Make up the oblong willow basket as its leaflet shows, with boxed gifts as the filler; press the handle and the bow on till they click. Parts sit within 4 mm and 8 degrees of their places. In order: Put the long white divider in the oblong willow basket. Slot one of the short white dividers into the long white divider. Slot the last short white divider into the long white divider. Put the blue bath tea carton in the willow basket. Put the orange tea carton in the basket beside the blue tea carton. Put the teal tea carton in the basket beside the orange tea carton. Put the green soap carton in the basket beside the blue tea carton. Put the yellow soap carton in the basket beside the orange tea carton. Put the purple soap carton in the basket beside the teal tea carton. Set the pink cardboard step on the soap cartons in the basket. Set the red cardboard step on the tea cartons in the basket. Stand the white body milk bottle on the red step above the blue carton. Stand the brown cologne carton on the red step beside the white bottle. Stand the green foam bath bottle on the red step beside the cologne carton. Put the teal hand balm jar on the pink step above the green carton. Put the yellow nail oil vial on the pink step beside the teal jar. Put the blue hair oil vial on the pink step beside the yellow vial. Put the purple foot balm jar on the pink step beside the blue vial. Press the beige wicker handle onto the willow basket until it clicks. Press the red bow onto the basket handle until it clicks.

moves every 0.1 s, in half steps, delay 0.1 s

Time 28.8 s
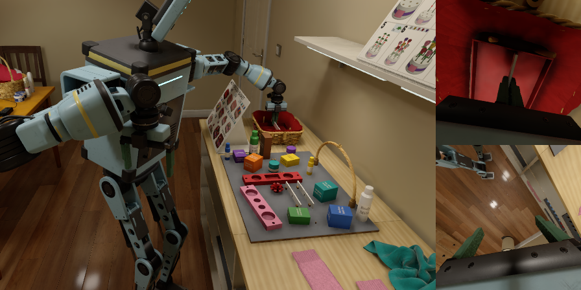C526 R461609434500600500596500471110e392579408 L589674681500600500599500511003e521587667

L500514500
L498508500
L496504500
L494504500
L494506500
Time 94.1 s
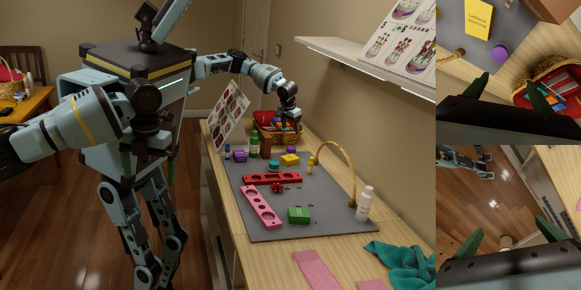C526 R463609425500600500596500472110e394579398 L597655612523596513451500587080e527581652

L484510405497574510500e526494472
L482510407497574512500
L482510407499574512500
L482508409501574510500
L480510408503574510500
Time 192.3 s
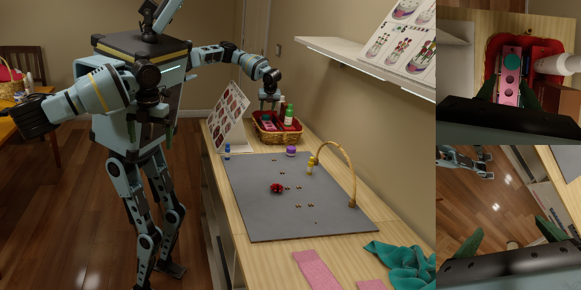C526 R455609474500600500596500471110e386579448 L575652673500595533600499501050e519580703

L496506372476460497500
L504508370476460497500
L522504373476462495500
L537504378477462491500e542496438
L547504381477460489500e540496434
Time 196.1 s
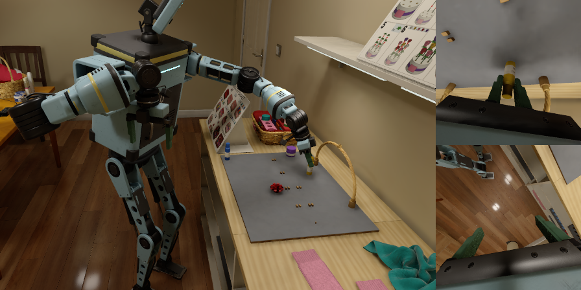C526 R455609474500600500596500471110e386579448 L612672561541591488528500596023e542596621

L497460510500496500500e511464521
L492450538500486500500
L482458569500476500500
L476460597500466500500
L471460610500460502500
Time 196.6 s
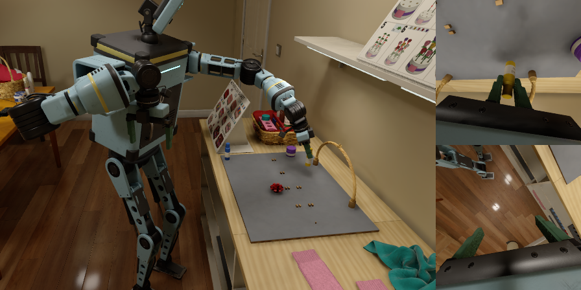C526 R455609473500600500596500471110e386579448 L610662569542590492519500598023e545587632

L469460618500458502500e498456598
L469460618502458500500e490460594
L469460616502458500500e485466589
L469462618502458502500e481474589
L469460618500458502500e475478589
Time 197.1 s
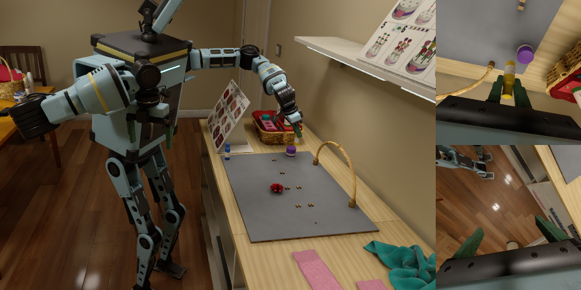C526 R455609474500600500596500471110e386579448 L602652599542590508481500598023e543576658

L467464618500456502500e469484586
L467474620500456500500e465490582
L466488624502456500500
L466496624502456500500
L464498624502454500500
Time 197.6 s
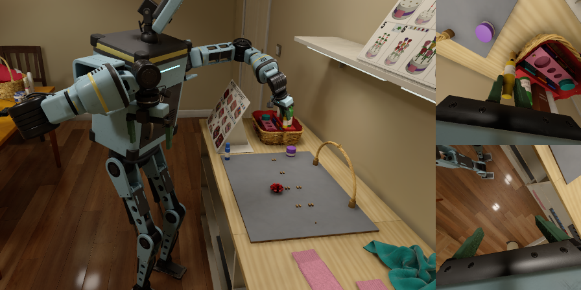C526 R455609474500600500596500471110e386579448 L593644631536591523444501583023e535572681

L463502622500454502500
L465504620500456502500
L467506614502458500500
L470510604502462500500
L477522575500472500500
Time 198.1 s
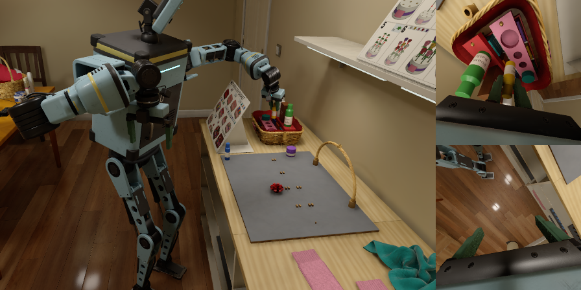C526 R455609474500600500596500471110e386579448 L584644661524591534418500557023e521577700

L485538545500482500500
L493550522
L498548508
L500530500
hold
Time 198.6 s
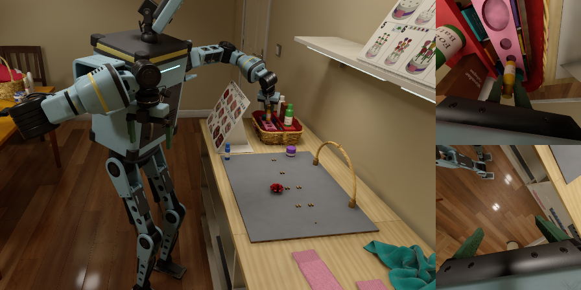C526 R455609474500600500596500471110e386579448 L579655676517591539409500540023e517580704

L500500500500500500500
hold
hold
hold
L500504498e504494496
L500510496
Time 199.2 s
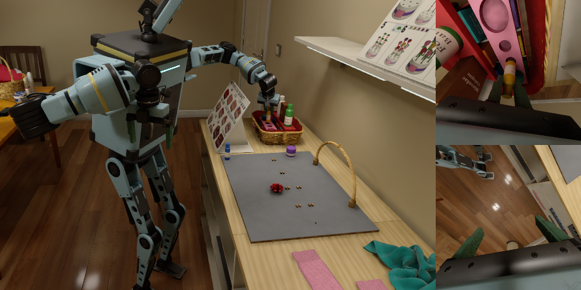C526 R455609474500600500596500471110e386579448 L579656676517591539409500540023e517581704

L500520496
L500528498
L500526500
L500518500
L500510500
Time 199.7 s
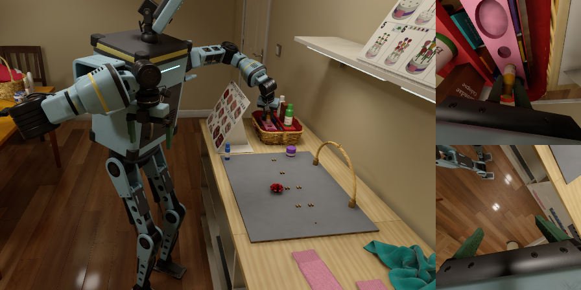C526 R455609474500600500596500471110e386579448 L579662675517591539408500540023e519581702

hold
hold
hold
L500504500500500500515
hold
hold
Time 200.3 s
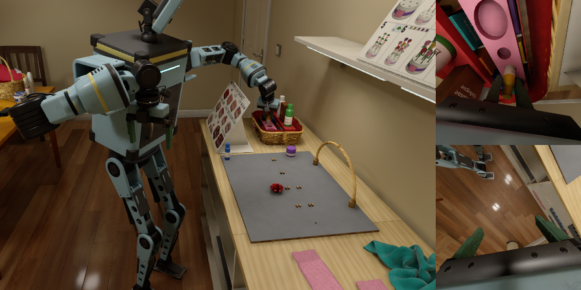C526 R455609474500600500596500471110e386579448 L579663675517590539408500540034e519581702

hold
hold
hold
L500478500
L500456500
L498440500
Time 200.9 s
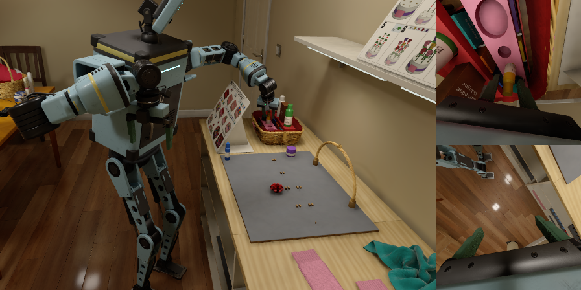C526 R455609474500600500596500471110e386579448 L579660675517591539409500540038e519581702

L498436498498502502512
L499436486496512502500
L496442470496522504500
L491450445492540506500
L486456425487556509500
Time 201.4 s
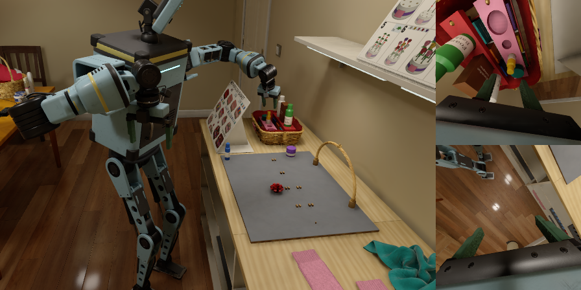C526 R455609474500600500596500471110e386579448 L578643670520592533414500551050e515579706

L483462415487566513500
L481468411489568513500
L479484409491570515500
L479502409491570517500
L477514410493568520500
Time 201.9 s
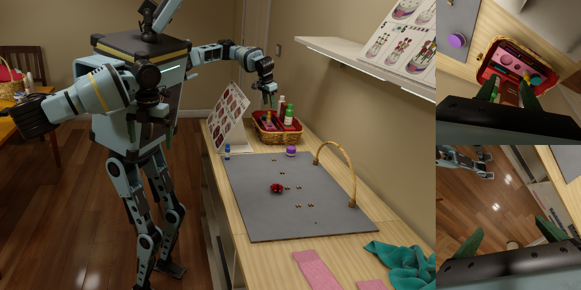C526 R455609474500600500596500471110e386579448 L574636649523597512455500589050e517577705

L477516412497568518500e541484458
L477516412499570518500
L477514414501570518500
L475514414503570518500
L475516416505570518500
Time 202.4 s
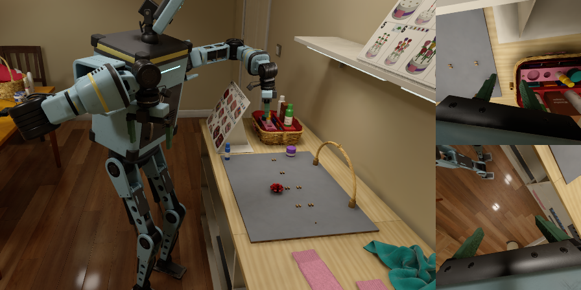C526 R455609474500600500596500471110e386579448 L567640623506600499525499597050e527574693

L473516418507568518500e547490419
L469514422511568517500
L462514430513570513500
L452516437513570511500
L437514452513570509500e522496427
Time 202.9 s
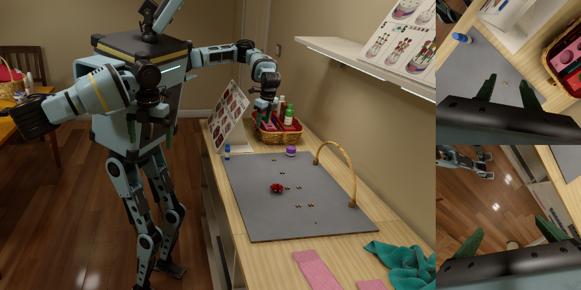C526 R455609473500600500596500471110e386579448 L559644602493599510579499561050e540572671

L426512465515568509500e516492437
L421514479518568505500e511496443
L421514485518570503500e509498442
L421518489518570501500e508500436
L421522489518568499500e506502428
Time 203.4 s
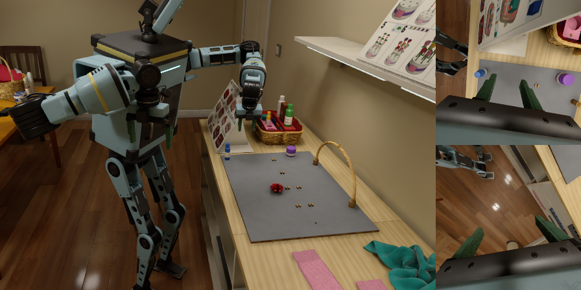C526 R455609474500600500596500471110e386579448 L541647595499596526600499507050e544571653

L425526489518566497500e503506422
L430532490516560495500e501512418
L450534491510544497500
L470534494506526498500
L488518497502512498500
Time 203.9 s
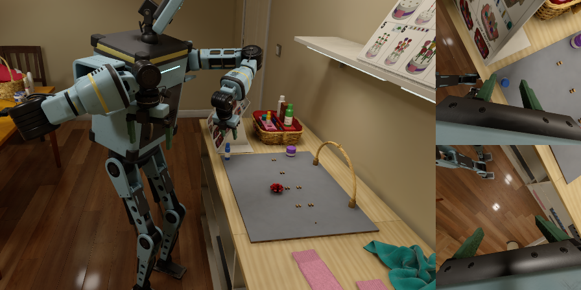C526 R455609473500600500596500471110e386579448 L521656592521591536586500450050e545574634

L496506500
hold
hold
L502508496
L504514492
L504520494
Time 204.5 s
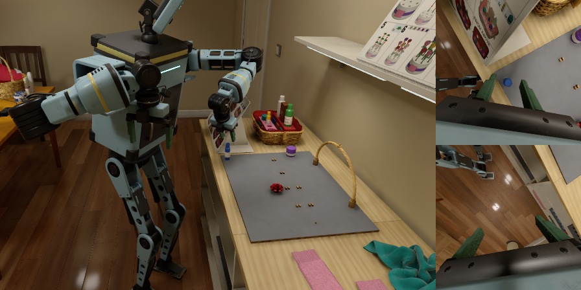C526 R455609474500600500596500471110e386579448 L521658591523591536585500447050e545575631

L502524496
L500536500
L500548500500500500485
L500546500
L500536500
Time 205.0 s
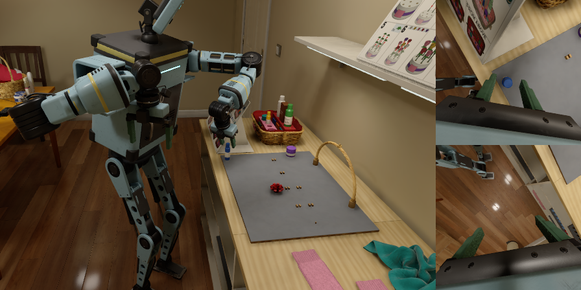C526 R455609474500600500596500471110e386579448 L521667591522591536585500447047e544581629

L500520500
hold
hold
L500500500500500500486
hold
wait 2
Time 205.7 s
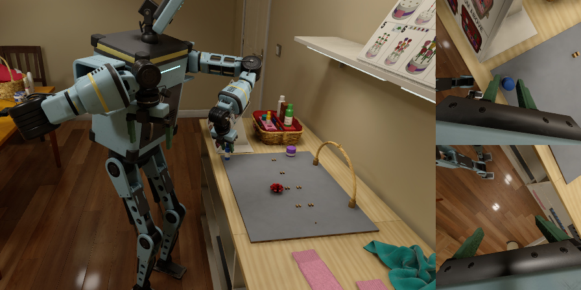C526 R455609474500600500596500471110e386579448 L521672591523591536585500447035e544585628

hold
hold
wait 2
L504476500
L514452501500498500500e501462514
L544440503500494500500e502450532
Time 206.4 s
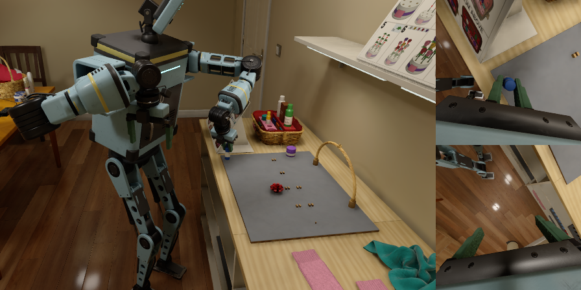C526 R455609474500600500596500471110e386579448 L521670591522591536585500447023e544583628

L574436506500492500500e503450548
L594434508500490500500e503454554
L604432510500490500500e499456550
L605432514500488500500
L603430520500488500500
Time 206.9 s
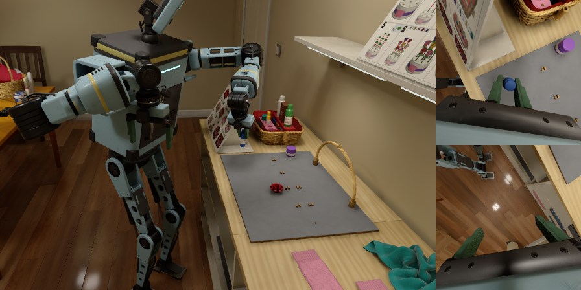C526 R455609474500600500596500471110e386579448 L541652592520591537589500454023e545571640

L594430540502488500500
L580434563502490498500
L561438586500490498500e483472581
L546444601500488500500e476476593
L535458612500486500500e470490598
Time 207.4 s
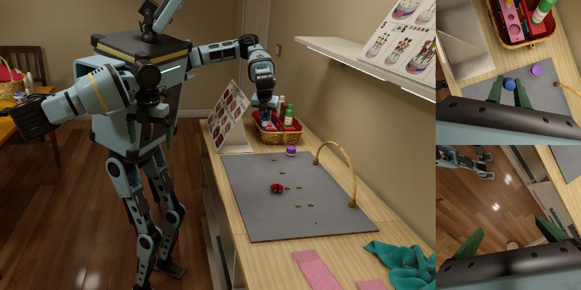C526 R455609473500600500596500471110e386579448 L564634606515591539593500463023e542563657

L531474616500486498500e466502596
L531498620502488498500e464514592
L531522618502488500500e467526580
L531534616500488500500e466530572
L529540614500488500500e464532566
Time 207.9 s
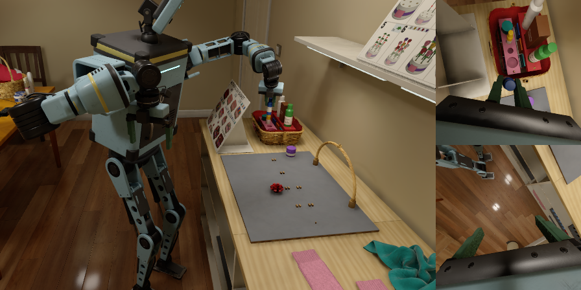C526 R455610474500600500596500471110e386579448 L573630637511591541597500475023e533564682

L528542608500488500500e469532552
L524546596502488500500
L516562565
L508578531500498498500
L503574510
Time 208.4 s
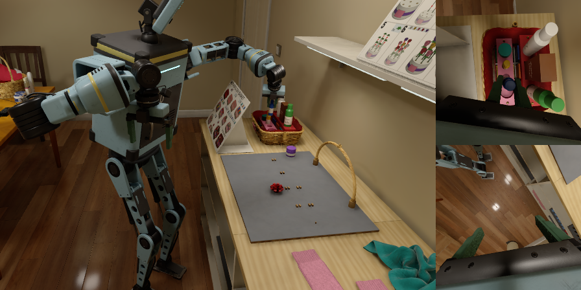C526 R455609474500600500596500471110e386579448 L580643664506591542599501485023e526573695

L502558502
L500532498500500500500
hold
hold
hold
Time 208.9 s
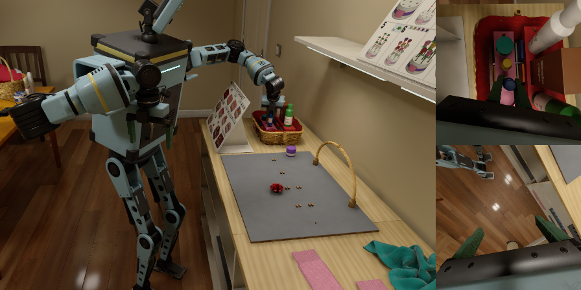C526 R455609474500600500596500471110e386579448 L580656665506591542599500485023e527576693

L500500500
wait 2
L500504498
L500508496
L500518498
L500524498e502518498
L500524500e502520498
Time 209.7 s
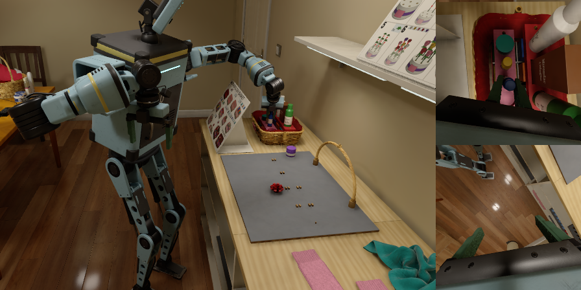C526 R455609474500600500596500471110e386579448 L580658665506591542599500485023e528577692

L498520500e500514500
L500510500
hold
hold
hold
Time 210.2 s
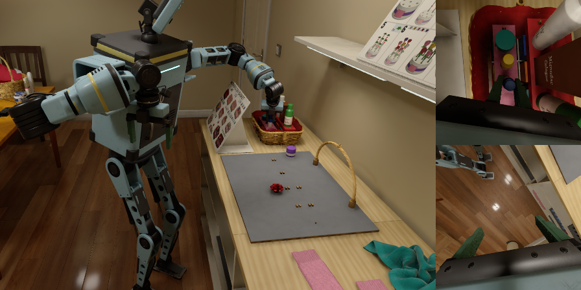C526 R455609474500600500596500471110e386579448 L580662665506591542599500485023e528580692

L500500500500500500515
hold
hold
hold
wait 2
L499484490
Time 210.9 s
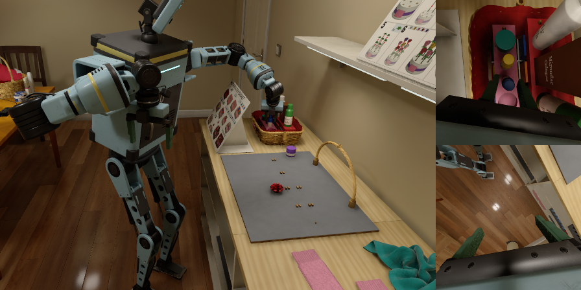C526 R455609474500600500596500471110e386579448 L580662665506591542599500485038e528580692

L500468474498502500534
L500462442496504500500
L499468412494504502500
L501484392492506504500
L501496382492508502500e540492430
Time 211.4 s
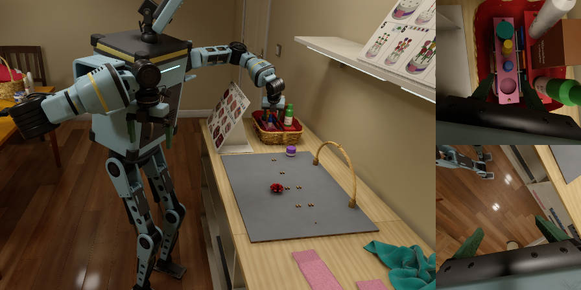C526 R455609474500600500596500471110e386579448 L580655653507592539599500483066e531578688

L505500378492508502500e541494420
L513502383490506501500e537500416
L531514390490506503500
L552526403492506504500
L567542420492506502500
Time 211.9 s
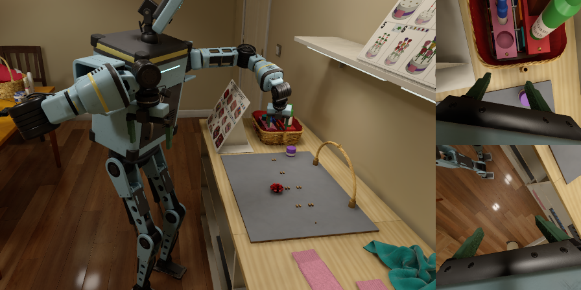C526 R455609474500600500596500471110e386579448 L584656622507595531597500477072e542578666

L574550434492506500500
L561548458492506500500
L540540474
L521522491
hold
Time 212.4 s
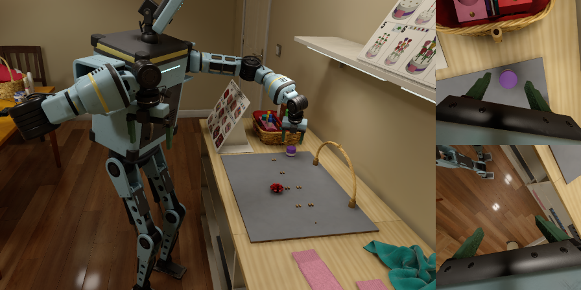C526 R455609474500600500596500471110e386579448 L599667606507597525596500472072e545588644

L502500502
hold
hold
L498506502
L494512502500502500500
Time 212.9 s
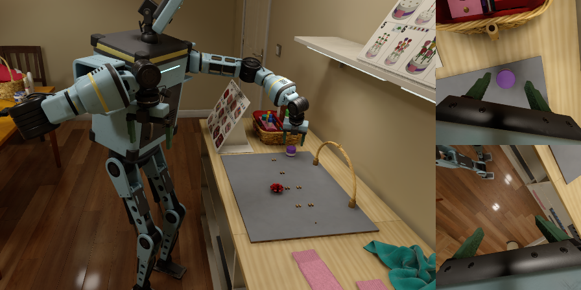C526 R455609474500600500596500471110e386579448 L600668606508597525596500472072e545589643

L494516502e500500500
L498516500
L500522498
L500530500500500500485
L500530500
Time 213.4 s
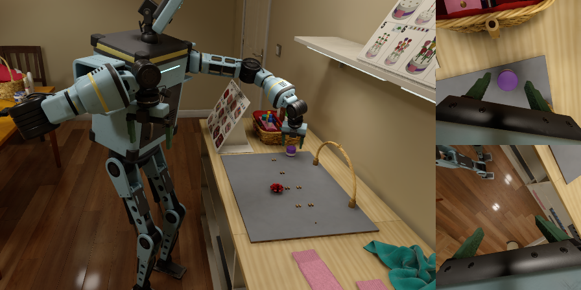C526 R455609474500600500596500471110e386579448 L599672606508597525596500471072e545591643

L500526500
L500514500
hold
L500500500
L500500500500500500486
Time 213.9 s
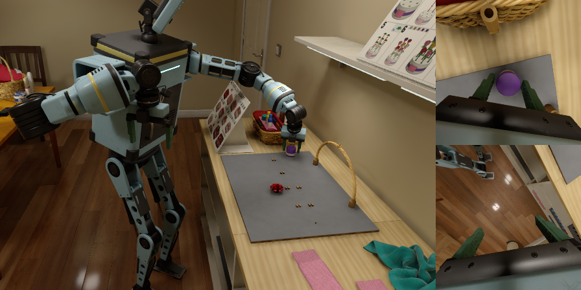C526 R455609474500600500596500471110e386579448 L599678606508597525596500471057e544594641

hold
hold
hold
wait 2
L500478502
L498452508
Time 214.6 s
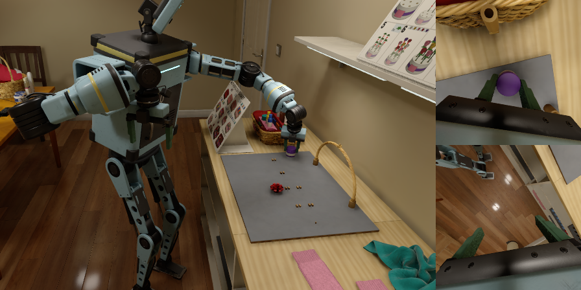C526 R455609474500600500596500471110e386579448 L599678606508597525596500471045e544594641

L492420526500502500500
L483404543e500436572
L481400555500504502500e491434582
L476412565500504502500e485446585
L471438580500506500500
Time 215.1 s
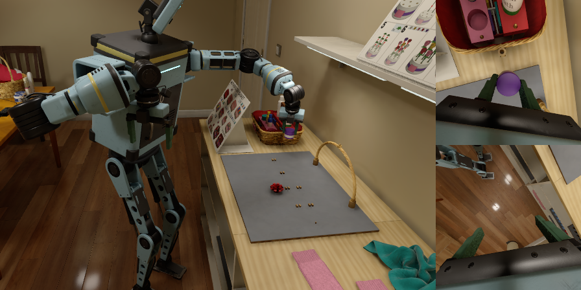C526 R455609474500600500596500471110e386579448 L595655616509597524595499469045e544581656

L464464596502508500500
L459478610500508502500
L459486610500508502500
L462494598500506502500
L469506578500506500500
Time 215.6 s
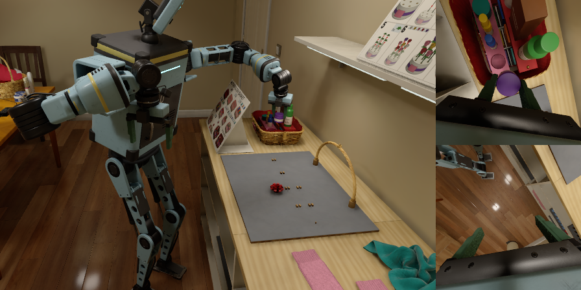C526 R455609474500600500596500471110e386579448 L586647640510597524593499463045e533576684

L481536549
L493562524e496512506
L497568510502500502500
L500554502
L498532500
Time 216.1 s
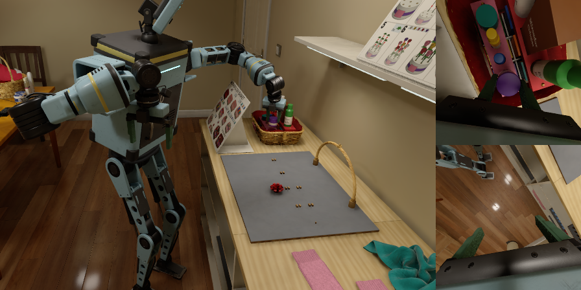C526 R455609474500600500596500471110e386579448 L582659652510597524592500460045e528579693

hold
hold
hold
hold
L502504498
L502510496
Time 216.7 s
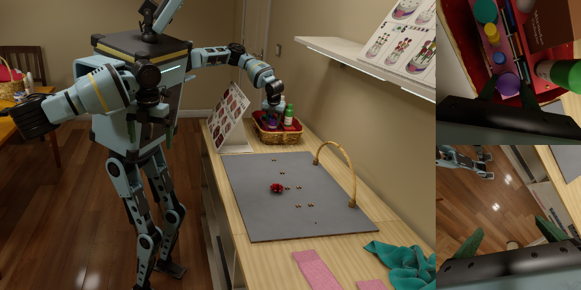C526 R455609474500600500596500471110e386579448 L582661652510597524592500460045e528580692

L500520498
L500528500
L498528500
L500520500
L500510500
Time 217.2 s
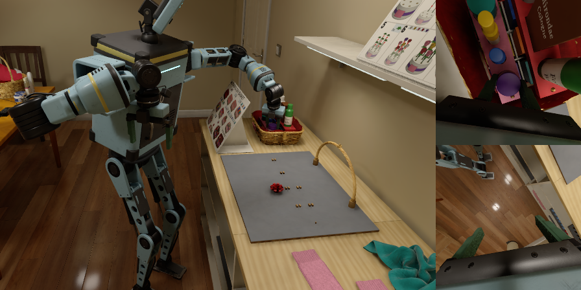C526 R455609474500600500596500471110e386579448 L582667651510597524592500460045e530582690

hold
hold
L500500500500500500515
hold
hold
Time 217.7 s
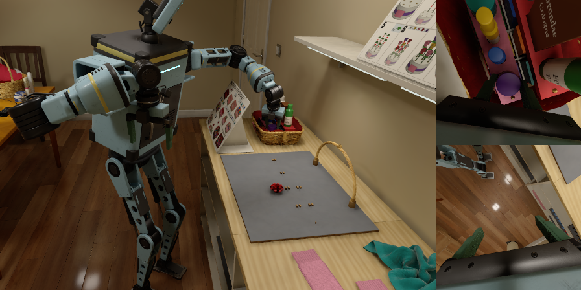C526 R455609474500600500596500471110e386579448 L582668651510597524592500460056e530583690

hold
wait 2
L500484500
L500462500
L500436500
L500418500500500500477
